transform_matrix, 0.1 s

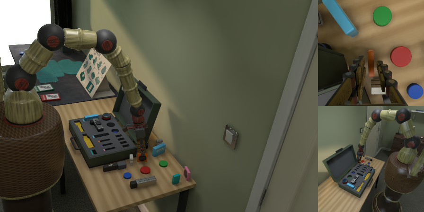R 612 -139 75, 16 -7 -99, -42 -91 0, 25. Base. Camera -272 -1370 1209, 54 69 -48, 82 -57 10
matrix: 0.895 -0.417 0.156 0.612 -0.411 -0.909 -0.072 -0.139 0.172 0.001 -0.985 0.075; gripper: 0.025
base: 0.000 0.000 0.000

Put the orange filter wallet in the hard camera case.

matrix: 0.894 -0.418 0.162 0.614 -0.411 -0.908 -0.074 -0.140 0.179 0.000 -0.984 0.062; gripper: 0.007
